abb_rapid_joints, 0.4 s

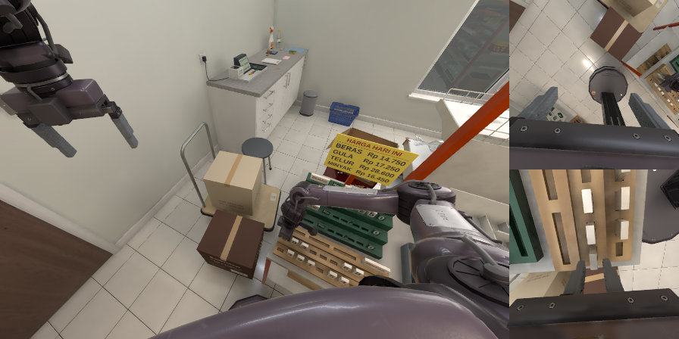R joints 50 50 -88 97 -62 -28 80, 379 -222 82, 0 0 -100, -76 65 0, 26. L joints 156 27 -139 94 -81 54 135, 475 228 596, 0 0 -100, 0 -100 0, 110. Torso joints 898. Base. Head -14 48. Camera 132 -19 827, 65 -16 -74, -24 -97 0
T_ROB_R: MoveAbsJ [49.8,49.9,-87.7,96.7,-62.4,-28.1,80.2], vmax, fine, tool0;
T_ROB_R: g_MoveTo 25.8;
T_ROB_L: MoveAbsJ [156.1,27.4,-139.4,94.3,-80.7,53.8,135.4], vmax, fine, tool0;
T_ROB_L: g_MoveTo 110.0;
Set_torso [898.0];
Set_base [0.0,0.0,0.0];
Set_head [-13.7,47.9];

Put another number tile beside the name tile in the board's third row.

T_ROB_R: MoveAbsJ [48.6,48.0,-90.1,92.2,-57.5,-27.8,76.9], vmax, fine, tool0;
T_ROB_L: MoveAbsJ [156.0,27.7,-139.3,94.7,-80.5,53.4,135.8], vmax, fine, tool0;
Set_torso [900.1];
